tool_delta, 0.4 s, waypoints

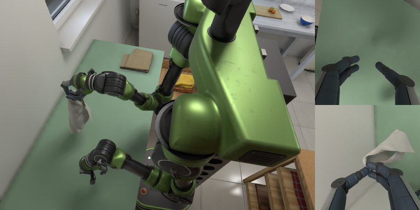R -312 642 485, -70 71 11, 70 71 -10, 0, tips 0 -3 141, 12 7 144, -12 7 144. L -207 926 247, 0 100 0, -98 0 -20, 37, tips 0 27 146, 12 -27 147, -12 -27 147. Base. Camera 1190, 8 82 57, 100 -9 0

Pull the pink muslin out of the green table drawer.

R499501500t500510495i500490495m500489495 L501500501499500500501t500500500i500500500m500499500 B500500500
